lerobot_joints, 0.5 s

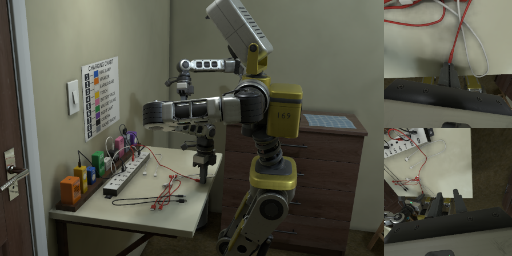R joints 111 76 -109 106 116 -86 27, 376 -312 213, -11 34 -93, 0 -94 -34, 26. L joints 83 7 -120 123 65 -70 108, 219 5 14, 2 -1 -100, -26 -97 0, 1. Torso joints 426. Base. Camera -22 1434 672, 19 -94 -29, -98 -21 3
{"right_j1.pos": 111.4, "right_j2.pos": 75.9, "right_j3.pos": -109.4, "right_j4.pos": 106.0, "right_j5.pos": 115.8, "right_j6.pos": -85.6, "right_j7.pos": 27.2, "right_grip.pos": 24, "left_j1.pos": 82.6, "left_j2.pos": 7.0, "left_j3.pos": -119.6, "left_j4.pos": 123.2, "left_j5.pos": 64.8, "left_j6.pos": -69.7, "left_j7.pos": 108.1, "left_grip.pos": 1, "t1.pos": 425.7, "forward.pos": 0.0, "left.pos": 0.0, "turn_left.pos": 0.0}

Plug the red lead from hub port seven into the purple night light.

{"right_j1.pos": 111.4, "right_j2.pos": 75.8, "right_j3.pos": -109.4, "right_j4.pos": 106.1, "right_j5.pos": 115.7, "right_j6.pos": -85.6, "right_j7.pos": 27.4, "right_grip.pos": 24, "left_j1.pos": 83.4, "left_j2.pos": 7.2, "left_j3.pos": -118.7, "left_j4.pos": 124.0, "left_j5.pos": 65.8, "left_j6.pos": -70.3, "left_j7.pos": 108.1, "left_grip.pos": 0, "t1.pos": 425.7, "forward.pos": -0.1, "left.pos": 0.0, "turn_left.pos": 0.0}
